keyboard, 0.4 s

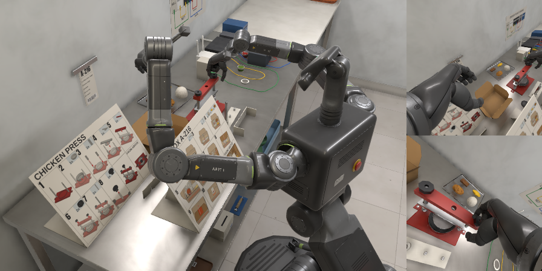R 60 858 1437, 0 100 -1, -90 0 44, 25, tips 15 17 124, 16 72 125, 6 43 74, -10 41 65, -21 39 59. L -141 590 1026, 18 91 37, 65 17 -74, 50, tips 15 -14 124, 21 -79 126, 4 -79 125, -12 -80 122, -28 -81 109. Base. Camera 1031, 0 64 77, 100 0 0

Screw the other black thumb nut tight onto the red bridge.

R> a10 f1 w16 z3 index -1 2 1 L> w1 x1
